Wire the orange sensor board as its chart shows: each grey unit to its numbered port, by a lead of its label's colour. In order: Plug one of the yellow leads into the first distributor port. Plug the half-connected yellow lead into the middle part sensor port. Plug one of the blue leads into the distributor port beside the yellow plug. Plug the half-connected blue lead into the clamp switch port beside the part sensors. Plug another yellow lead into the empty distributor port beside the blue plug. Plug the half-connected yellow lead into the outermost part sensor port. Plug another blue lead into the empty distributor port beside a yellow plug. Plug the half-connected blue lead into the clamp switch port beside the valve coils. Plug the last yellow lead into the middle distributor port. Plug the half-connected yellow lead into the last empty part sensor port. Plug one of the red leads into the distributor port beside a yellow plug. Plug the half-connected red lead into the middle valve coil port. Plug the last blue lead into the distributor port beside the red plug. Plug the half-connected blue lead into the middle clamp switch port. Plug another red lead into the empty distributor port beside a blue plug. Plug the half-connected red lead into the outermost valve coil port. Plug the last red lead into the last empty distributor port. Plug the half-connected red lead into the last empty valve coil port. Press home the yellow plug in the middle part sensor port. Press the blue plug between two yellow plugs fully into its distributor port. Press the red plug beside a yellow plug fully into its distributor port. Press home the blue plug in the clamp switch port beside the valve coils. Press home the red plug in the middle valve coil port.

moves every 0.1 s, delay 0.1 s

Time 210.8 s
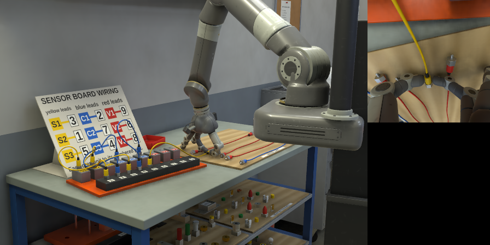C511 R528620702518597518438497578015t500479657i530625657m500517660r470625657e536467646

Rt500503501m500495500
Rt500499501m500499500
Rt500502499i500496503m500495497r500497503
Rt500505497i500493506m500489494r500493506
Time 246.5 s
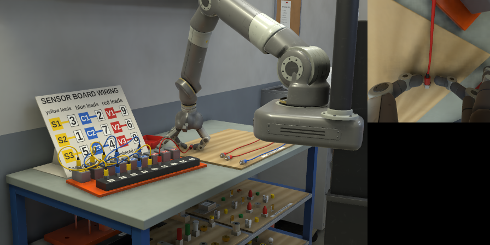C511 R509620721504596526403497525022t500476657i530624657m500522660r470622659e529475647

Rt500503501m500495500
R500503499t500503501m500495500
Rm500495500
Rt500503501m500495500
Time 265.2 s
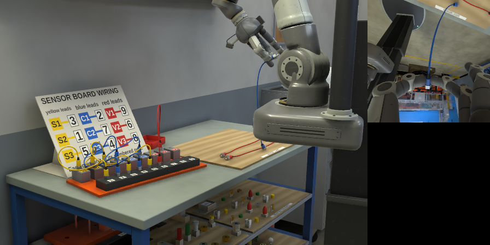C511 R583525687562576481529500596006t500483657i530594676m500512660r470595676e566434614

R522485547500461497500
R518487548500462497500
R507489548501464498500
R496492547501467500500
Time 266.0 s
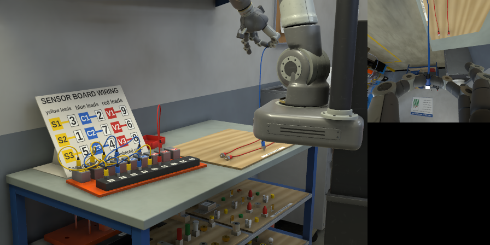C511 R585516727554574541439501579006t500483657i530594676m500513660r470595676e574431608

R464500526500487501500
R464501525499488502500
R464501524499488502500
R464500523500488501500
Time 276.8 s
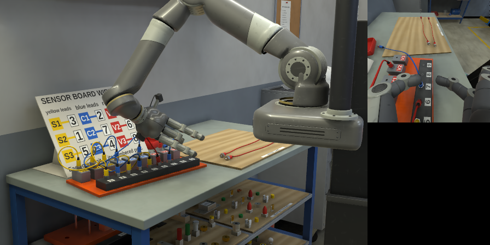C511 R494591643557560556570500428030t500472658i530623659m500525660r470625657e513472621

R502463492481500520500
R504470501482501518500e564455506
R503475506482502517500
R502476506483503517500
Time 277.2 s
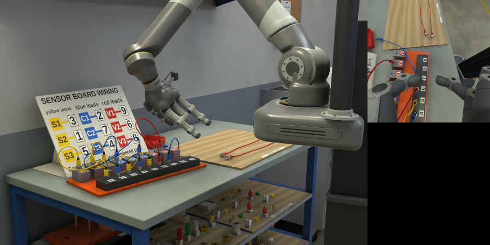C511 R496577640539584538570501428030t500472658i530623659m500525660r470625657e539450626

R504475511485504516500
R505475520486506514500
R506476526486507514500
R507478534487509514500
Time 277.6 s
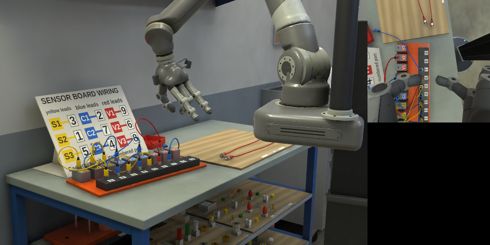C511 R498567644519597517565500424030t500472658i530623659m500525660r470625657e561439624

R510481545489512513500
R510489554490513511500
R509498558492513510500
R508506558494513509500
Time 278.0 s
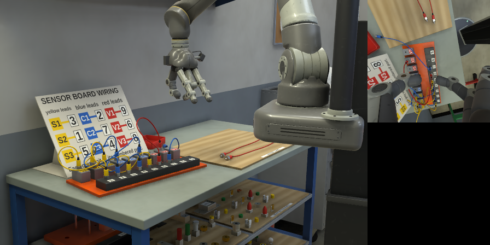C511 R501559662502600499552498415030t500472658i530623659m500525660r470625657e575437626

R508512557495512508500
R507516556496511508500
R507518555497511507500e514525539
R506520554498511506500e515528539
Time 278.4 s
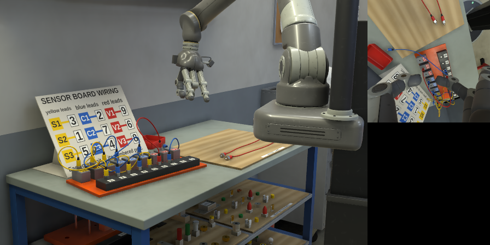C511 R504563687488599491536496407030t500472658i530623659m500525660r470625657e580445642

R503522553499512506500e510530535
R498525550499515505500
R492529545499517504500
R485533539500519503500
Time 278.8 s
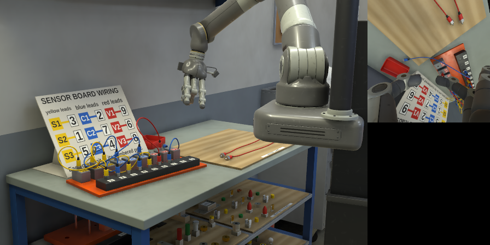C511 R505573711478597490518494402030t500472658i530623659m500525660r470625657e584459658

R479537533501521501500
R474538526501523500500
R470538518500523499500
R470536512500522498500
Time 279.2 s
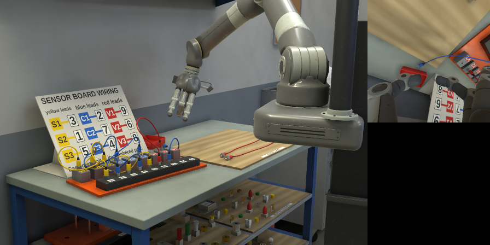C511 R497588726474597496487492401030t500472658i530623659m500525660r470625657e575472668

R472533509500519497500
R477525505500515498500
R485515503501509499500
R492507501501505500500
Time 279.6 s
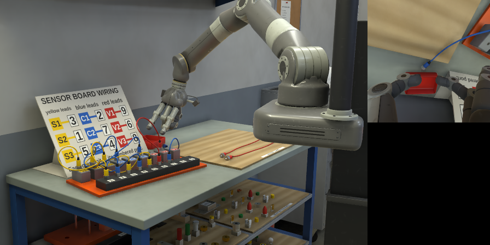C511 R486603731477597501459491409030t500472658i530623659m500525660r470625657e561483671

R496504500500503500500
R496502500
hold
hold
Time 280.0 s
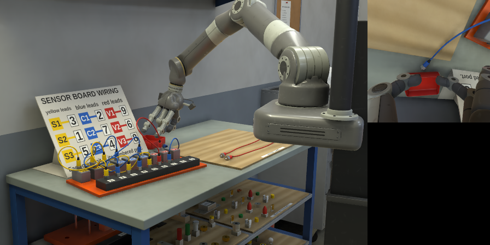C511 R483605731478597502454491412030t500472658i530623659m500525660r470625657e558485671

hold
hold
R500508500501501501500
R500515500502501502500
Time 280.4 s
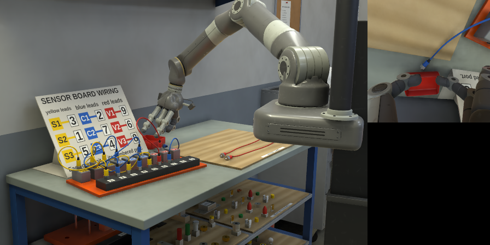C511 R483605731478597502454491411030t500472658i530623659m500525660r470625657e558485671

R501522499502500503500
R500524500502500503500
R500523500501500502500
R500519499
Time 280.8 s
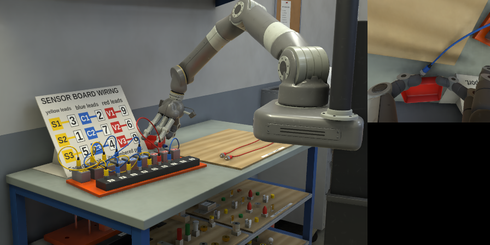C511 R483614731474597505454492412030t500472658i530623659m500525660r470625657e558488673

R500515499
R500512500
R500509500
R500507500
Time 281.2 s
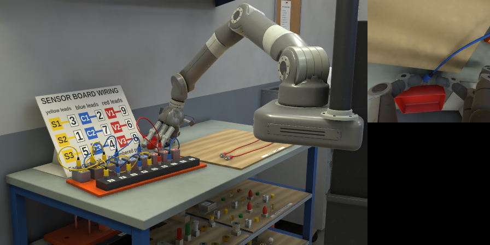C511 R483621731474596505454492412030t500472658i530623659m500525660r470625657e558493675

hold
hold
Rt500503501i500502498m500496500
Rt500504501m500495500
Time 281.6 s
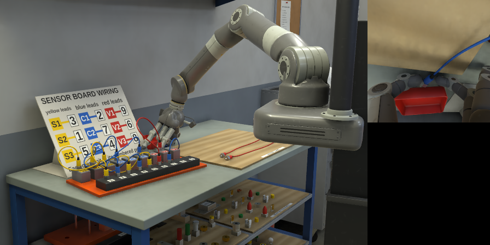C511 R483622732474596506454493412029t500473657i530623659m500525660r470625657e557494675

Rm500495500
Rt500503501m500495500
Rt500502501m500495500
Rt500502501m500495500
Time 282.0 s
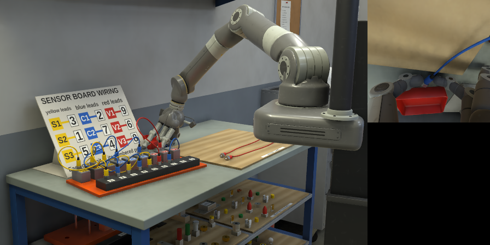C511 R483622732474596506454493411019t500477657i530622660m500519660r470625657e557494675

Rt500501499i500502498m500496497r500498502
Rt500504498i500498502m500492495r500493506
Rt500509496i500494505m500486492r500493506
R500499499i500492506m500488494r500492506
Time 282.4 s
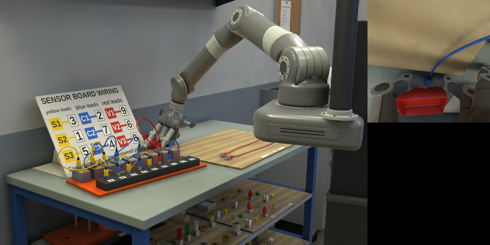C511 R483622732474596505454493412011t500479656i530620661m500513657r470621660e557494675

R501495499i500492506m500490496r500492506
R501490500t500508497i500493505m500489496r500492506
R501486499i500496503r500492505
R501482498t500506498i500499501m500493498r500492505
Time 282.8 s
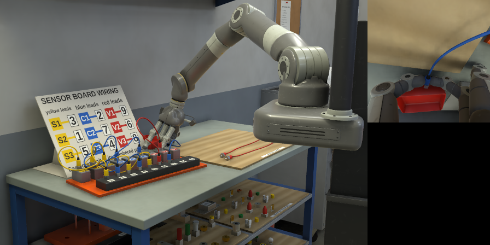C511 R483619731474596505454492412008t500481657i530608670m500512658r470612667e558492675

R502481498t500503499m500496499r500492505
R501484499r500492505
R501489499r500492504
hold
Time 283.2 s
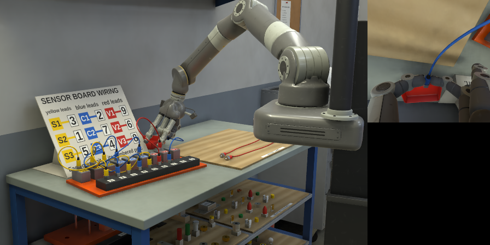C511 R484612730474596505454492412009t500480657i530608670m500513659r470602673e560487673

R500498500r500496502
Rr500496502
hold
R501499500
R504491499500502499500
R507482499499505497500
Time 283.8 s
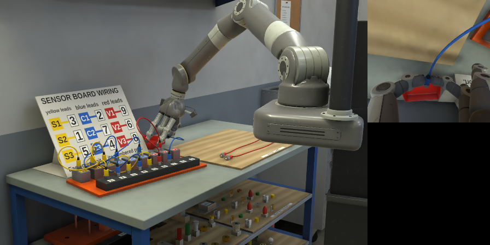C511 R484611730474596505454492412009t500480657i530608670m500513659r470595676e560486673

R511469497497508494500
R515459496496510492500t500506498m500493497
R519451496495513491500
R520447494494514490500t500506497m500492496
